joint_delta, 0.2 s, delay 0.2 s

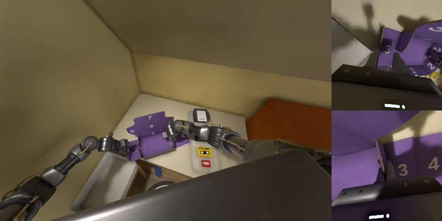R joints 35 15 -67 62 -37 -49 94, 514 -138 17, 27 1 -96, 4 -100 0, 2. L joints 28 32 -53 86 -52 -36 109, 474 182 91, 23 -31 -92, 5 -94 33, 44. Torso joints 945. Base. Camera 118 -18 876, 61 -15 -78, -24 -97 0

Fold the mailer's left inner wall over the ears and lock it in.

R502492496478503510492498 L500456475444543469455499 T498 B500500499
